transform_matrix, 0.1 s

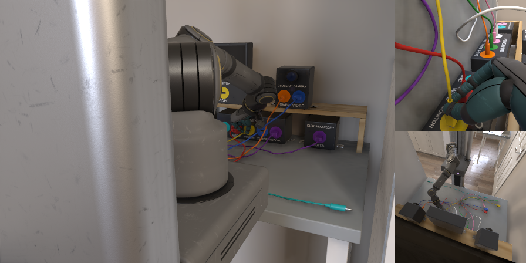R 675 132 48, 63 -4 -78, -1 100 -5, 0, tips 15 30 105, 13 48 106, 6 37 54. Base. Camera -354 -246 363, 84 46 -28, 47 -88 -3
matrix: -0.779 -0.007 0.627 0.675 -0.038 0.999 -0.036 0.132 -0.626 -0.052 -0.778 0.048; gripper: 0.000; thumb: 0.015 0.030 0.105; index: 0.013 0.048 0.106; middle: 0.006 0.037 0.054
base: 0.000 0.000 0.000

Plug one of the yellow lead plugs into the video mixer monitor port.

matrix: -0.776 -0.001 0.630 0.687 -0.034 0.999 -0.040 0.129 -0.629 -0.053 -0.775 0.047; thumb: 0.013 0.038 0.102; index: 0.015 0.039 0.102; middle: 0.006 0.038 0.053
